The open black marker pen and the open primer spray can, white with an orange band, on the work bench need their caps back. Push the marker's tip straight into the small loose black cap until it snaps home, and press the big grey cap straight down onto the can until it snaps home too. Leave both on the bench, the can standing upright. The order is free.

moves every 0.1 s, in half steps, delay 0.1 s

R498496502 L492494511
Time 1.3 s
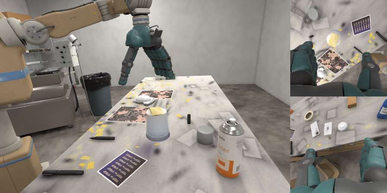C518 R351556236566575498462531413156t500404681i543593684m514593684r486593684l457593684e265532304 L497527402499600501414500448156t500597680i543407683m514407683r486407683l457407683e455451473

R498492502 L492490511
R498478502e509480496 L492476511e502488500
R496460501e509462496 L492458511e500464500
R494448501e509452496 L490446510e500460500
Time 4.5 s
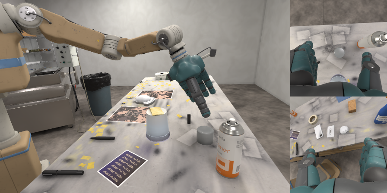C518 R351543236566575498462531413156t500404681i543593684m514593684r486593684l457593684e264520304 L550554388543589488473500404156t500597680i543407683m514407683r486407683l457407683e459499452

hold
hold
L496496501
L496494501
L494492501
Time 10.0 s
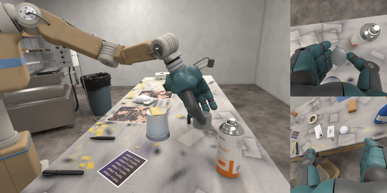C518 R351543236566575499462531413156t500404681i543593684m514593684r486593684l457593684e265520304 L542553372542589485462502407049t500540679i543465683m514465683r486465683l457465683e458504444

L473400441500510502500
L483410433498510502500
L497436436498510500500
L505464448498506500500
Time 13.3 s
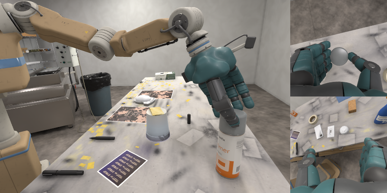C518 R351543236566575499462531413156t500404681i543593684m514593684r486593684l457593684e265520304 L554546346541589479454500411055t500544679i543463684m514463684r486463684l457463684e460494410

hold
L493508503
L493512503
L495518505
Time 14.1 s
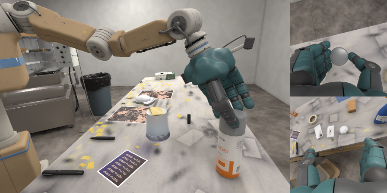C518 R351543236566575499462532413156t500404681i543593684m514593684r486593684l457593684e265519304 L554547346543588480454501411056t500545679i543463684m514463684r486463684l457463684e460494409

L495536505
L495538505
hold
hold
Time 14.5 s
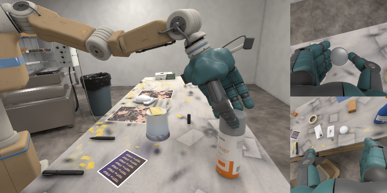C518 R351543236566575499462532413156t500404681i543593684m514593684r486593684l457593684e266519304 L554547346543588480454501411056t500545679i543463684m514463684r486463684l457463684e460494408

L499506504t500483497i500507499m500508499r500508499l500507499
L497510505t500501500i500501500m500501500r500501500l500501500
L497512505i500499500m500499500r500499500l500499500
Lt500501500i500498500m500498500r500498500l500498500
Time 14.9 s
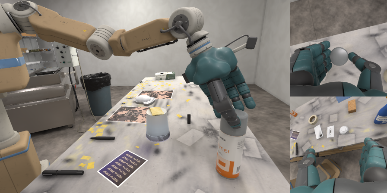C518 R352543235566575499462531413156t500404681i543593684m514593684r486593684l457593684e265519304 L555547345541589480454501411060t500547679i543462684m514462684r486462684l457462684e460493408

Lt500501500i500498500m500498500r500498500l500498500
Lt500502500i500497500m500497500r500497500l500497500
Lt500507501i500490500m500490500r500489500l500490500
Lt500508501i500491500m500491500l500491500
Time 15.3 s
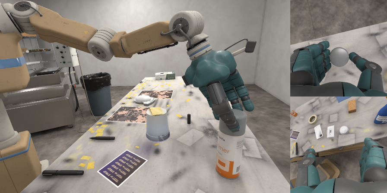C518 R351543236566575498462531413156t500404681i543593684m514593684r486593684l457593684e265520304 L554549346541589480455500411070t500551680i543455684m514455684r486455684l457455684e460494409

Lt500508501r500493500
Lt500503501
L491490502t500498501r500499500
L491468502t500497500
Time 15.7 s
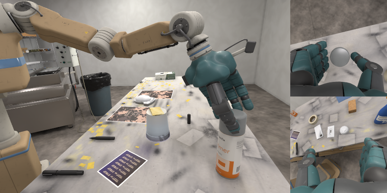C518 R351543236566575499462531413156t500404681i543593684m514593684r486593684l457593684e264520304 L554548346541589480455500411077t500554681i543451684m514451684r486451684l457451684e460494409

L493442505498500498500t500497500
L494414511499498496500
L490406529498496498500
L486434569496494499500
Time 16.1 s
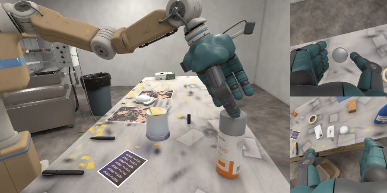C518 R351543236566575499462531413156t500404681i543593684m514593684r486593684l457593684e264520304 L553533348543588479456501410076t500553681i543451684m514451684r486451684l457451684e462492415

L482478609495490503500
L480514627495486505500
L483532623495484505500
L485554613499484504500
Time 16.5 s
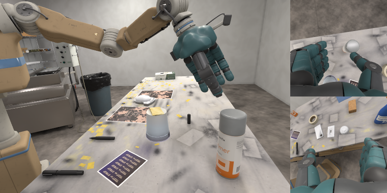C518 R351543236566575499462531413156t500404681i543593684m514593684r486593684l457593684e264520304 L549535375543588481466497406076t500553681i543451684m514451684r486451684l457451684e463493442

L486566605503484505500
L487570602503484505500
L485568603503484507500
L484566607503484507500
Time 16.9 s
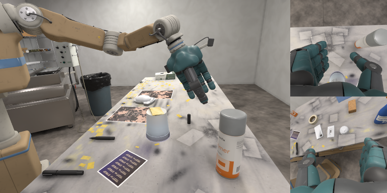C518 R351543236566575499462532413156t500404681i543593684m514593684r486593684l457593684e265519304 L547549393542590487476498403076t500553681i543451684m514451684r486451684l457451684e459493460

L484566607505482507500
L482566605505482507500
L482564598504484509500
L485552583502488509500
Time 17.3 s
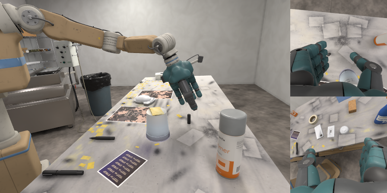C518 R351543236566575499462531413156t500404681i543593684m514593684r486593684l457593684e265519304 L544564416538592495489499401076t500553681i543451684m514451684r486451684l457451684e455492472

L488534559503490505500
L492514531502494502500
hold
R496498501
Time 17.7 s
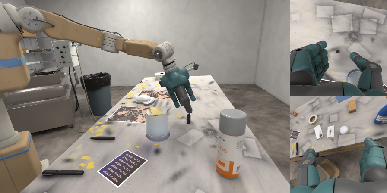C518 R351543236566575499462531413156t500404681i543593684m514593684r486593684l457593684e265519304 L543570424536593497493499400076t500553681i543451684m514451684r486451684l457451684e453492475

hold
L497500504t500497500i500503500m500503500r500503500l500503500
L501522504t500492500i500509500m500509500r500509500l500509500
L504544503502502500500t500488500i500512500m500512500r500512500l500512500
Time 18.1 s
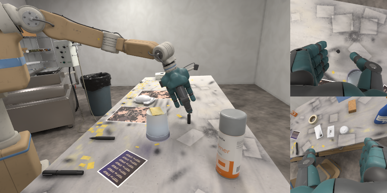C518 R351543236566575498462531413156t500404681i543593684m514593684r486593684l457593684e265519304 L543573424536593497493500400067t500549681i543456684m514456684r486456684l457456684e453494474

L504550499t500488500i500512500m500512500r500512500l500512500
L504542499t500488500i500513500m500513500r500513500l500513500
L502528500t500488500i500513500m500513500r500513500l500513500
L500516502t500487500i500513500m500513500r500513500l500513500
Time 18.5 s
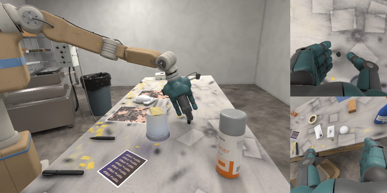C518 R352543236566575499462531413156t500404681i543593684m514593684r486593684l457593684e265519304 L545582424535594498492500400043t500538681i543470684m514470684r486470684l457470684e452502468

Lt500487500i500506500m500506500r500506500l500506500
L495498503t500496500i500501500m500501500r500501500l500501500
Lt500492498i500505499m500505499r500505499l500505499
Lt500497500i500503500m500503500r500503500l500503500
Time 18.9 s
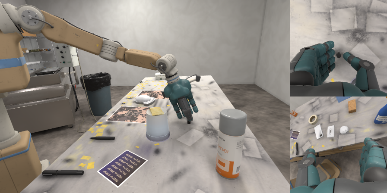C518 R351543236566575498462531413156t500404681i543593684m514593684r486593684l457593684e265519304 L545583424535593498492500400025t500528680i543477684m514477684r486477684l457477684e452503468

Lt500495498i500503499m500503499r500503499l500503499
Lt500499500i500502500m500502500r500502500l500502500
Lt500496500i500505500m500505500r500505500l500505500
hold
Li500505500m500505500r500505500l500505500
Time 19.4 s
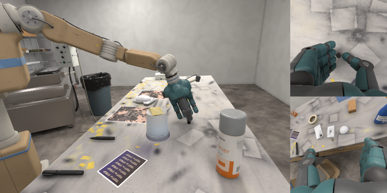C518 R351543236566575499462531413156t500404681i543593684m514593684r486593684l457593684e265519304 L545583424535593498492500400018t500525680i543482683m514482683r486482683l457482683e452503468

Lt500496500i500505500m500505500r500505500l500505500
Lt500496500i500505500m500505500r500505500l500505500
Lt500496500i500505500m500505500r500505500l500505500
Lt500496500i500505500m500505500r500505500l500505500
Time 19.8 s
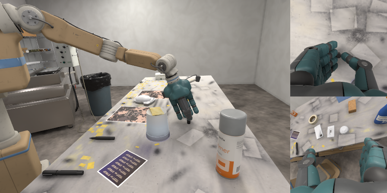C518 R351543236566575499462531413156t500404681i543593684m514593684r486593684l457593684e265519304 L545583424535593498492500400008t500521680i543487684m514487684r486487684l457487684e452503468

Lt500501500i500502500m500501500r500501500l500502500
Lt500498499
Lt500495498i500501499m500501499r500501499l500501499
Lt500492497i500502498l500502498
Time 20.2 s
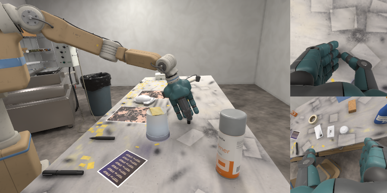C518 R351543236566575499462531413156t500404681i543593684m514593684r486593684l457593684e265519304 L545583424535593498492500400007t500522680i543489684m514489684r486489684l457489684e452503468

Lm500502499r500502499
Li500503499m500503499r500503499l500503499
hold
hold
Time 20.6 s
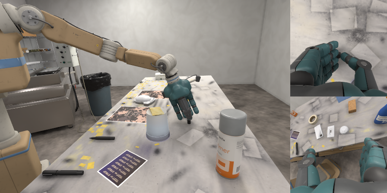C518 R351543236566575499462531413156t500404681i543593684m514593684r486593684l457593684e265519304 L545583424535593498492500400005t500520679i543489683m514489683r486489683l457489683e452503468

L490472508502504498500
L479450520507508497500
L454444546519516496500
L423458568529524496500
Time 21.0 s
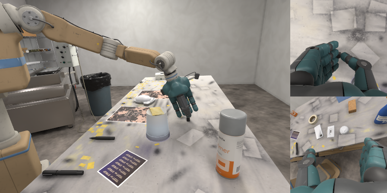C518 R352543236566575499462531413156t500404681i543593684m514593684r486593684l457593684e265519304 L542577427537593500488505401005t500520679i543489683m514489683r486489683l457489683e451495477

L402478578533528499500
L395494574535528501500
L386502548532528503500
L378506516530528504500
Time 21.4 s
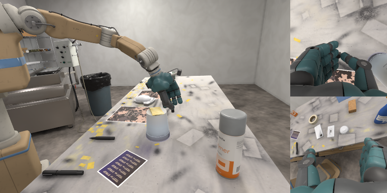C518 R351543236566575499462531413156t500404681i543593684m514593684r486593684l457593684e265519304 L522574442540591515469528409005t500520679i543489683m514489683r486489683l457489683e446480492

L377504485524526503500
L379500463518522502500
L379498451514520501500
L383498443510520502500
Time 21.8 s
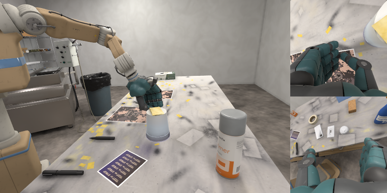C518 R351543236566575499462531413156t500404681i543593684m514593684r486593684l457593684e265519304 L493575435543588521451542424005t500520679i543489683m514489683r486489683l457489683e440489495

L389500436501522504500
L395500427494524507500
L405498415484530507500
L416498411474536507500
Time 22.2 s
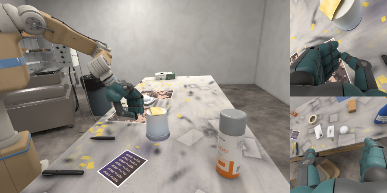C518 R351543236566575498462531413156t500404681i543593684m514593684r486593684l457593684e265519304 L471575419543590510437538433005t500520679i543489683m514489683r486489683l457489683e427511494

L419502428464542507500
L414508454458548508500
L397516493458546514500
R497496504 L389518522463540521500
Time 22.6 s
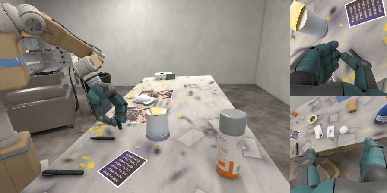C518 R351543236566575499462531413156t500404681i543593684m514593684r486593684l457593684e265519304 L456577408537590477418521447005t500520679i543489683m514489683r486489683l457489683e417502507

L404510531471530521500
L429502526480520516500
L462498515490510510500
hold
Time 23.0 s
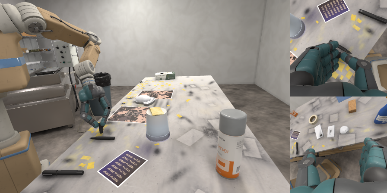C518 R351543236566575499462531413156t500404681i543593684m514593684r486593684l457593684e266519303 L437579413520587455408501462005t500520679i543489683m514489683r486489683l457489683e414485516

hold
hold
R495496503
L497498504
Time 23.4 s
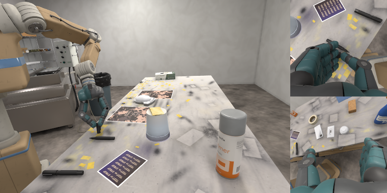C518 R351543236566575499462531413156t500404681i543593684m514593684r486593684l457593684e266519304 L437579413519587455408500462005t500520679i543489683m514489683r486489683l457489683e415484516

L497502504t500496499i500502499l500502499
L495512503502502502500
L495518503
L496516501t500497499m500502499r500502499
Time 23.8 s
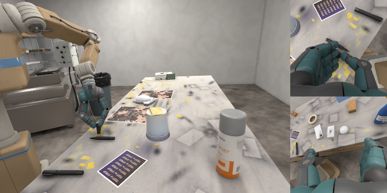C518 R351543236566575498462531413156t500404681i543593684m514593684r486593684l457593684e266519304 L437581413518588455407500463005t500520680i543489683m514489683r486489683l457489683e412488516

L495512503
L494506509
L494504517
L496502518
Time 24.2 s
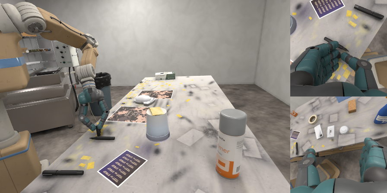C518 R351543236566575499462531413156t500404681i543593684m514593684r486593684l457593684e266519303 L436583414518588455407500463005t500520680i543489683m514489683r486489683l457490683e408490517

L497500516
L497502516l500501500
L495502515i500501500
L494500517
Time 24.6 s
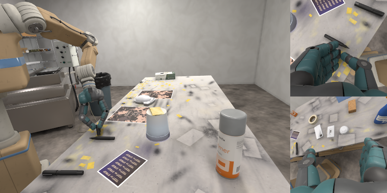C518 R351543236566575499462531413156t500404681i543593684m514593684r486593684l457593684e266519303 L435584417518588455407500463005t500520680i543490683m514490683r486490683l457490683e408487518

L495498515
L496498507t500498500m500501500r500501500
hold
hold
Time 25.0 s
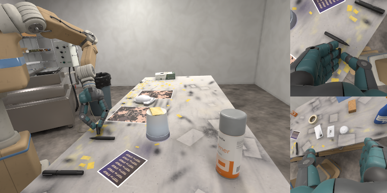C518 R351543236566575499462531413156t500404681i543593684m514593684r486593684l457593684e266519303 L434584418518588455407500463005t500520680i543489683m514489683r486489683l457489683e408486518

hold
L497498504t500499500i500501500
L497496504t500500499i500500499m500500499r500500499l500500499
L497496504t500501500i500499500m500499500r500499500l500499500
